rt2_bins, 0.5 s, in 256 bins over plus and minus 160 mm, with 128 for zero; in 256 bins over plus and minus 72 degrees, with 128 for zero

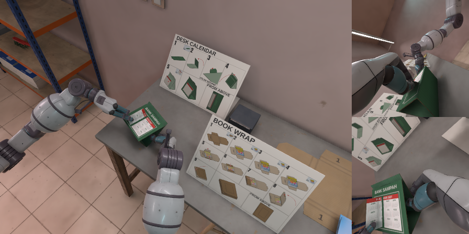R 814 221 40, -22 90 -38, 78 -8 -62, 0, tips 22 49 153, 30 67 154, 6 65 154. L 760 327 116, 58 -49 -65, -1 79 -61, 0, tips 22 -50 152, 25 -65 155, 8 -56 78. Base. Camera 513 -287 958, 39 46 -79, 79 -61 3

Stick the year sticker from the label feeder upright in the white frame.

0 128 128 128 128 128 128 255 128 128 128 128 128 128 128 128 128 129 123 127 162 125 134 255 127 134 129 127 120 129 128 128 128 128 128 128
